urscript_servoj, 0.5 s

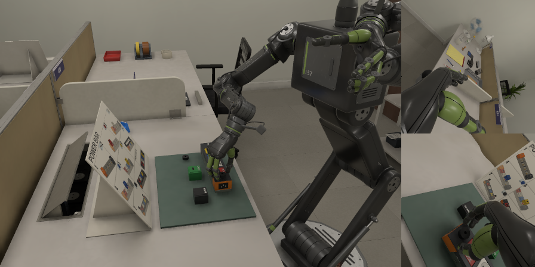R joints 47 24 -74 107 20 -79 63, 452 -15 78, 0 0 -100, 97 23 0, 37, tips 15 20 124, 24 73 125, 6 72 125, -10 42 58, -22 40 54. L joints 15 125 14 140 -119 78 15, 421 369 557, 99 -6 -14, -1 -94 34, 96, tips 15 12 123, 21 -106 124, 4 -106 125, -13 -107 122, -28 -104 102. Torso joints 439. Base. Camera 929 848 734, -37 -81 -46, -90 43 -1
servoj([0.8235, 0.4240, -1.2873, 1.8730, 0.3419, -1.3858, 1.0912]) # right
rq_move(156) # right
set_thumb([0.015, 0.020, 0.124]) # right
set_index([0.024, 0.073, 0.125]) # right
set_middle([0.006, 0.072, 0.125]) # right
set_ring([-0.010, 0.042, 0.058]) # right
set_little([-0.022, 0.040, 0.054]) # right
servoj([0.2571, 2.1762, 0.2473, 2.4359, -2.0733, 1.3532, 0.2669]) # left
rq_move(0) # left
set_thumb([0.015, 0.012, 0.123]) # left
set_index([0.021, -0.106, 0.124]) # left
set_middle([0.004, -0.106, 0.125]) # left
set_ring([-0.013, -0.107, 0.122]) # left
set_little([-0.028, -0.104, 0.102]) # left
set_torso([0.439])
set_base([0.000, 0.000, 0.0000])

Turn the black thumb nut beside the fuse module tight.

servoj([1.0716, 0.5654, -1.4752, 1.7032, 1.1351, -0.8054, -0.0048]) # right
rq_move(152) # right
set_middle([0.006, 0.073, 0.125]) # right
set_ring([-0.010, 0.040, 0.065]) # right
set_little([-0.021, 0.039, 0.057]) # right
servoj([0.2593, 2.1737, 0.2443, 2.4344, -2.0741, 1.3526, 0.2644]) # left
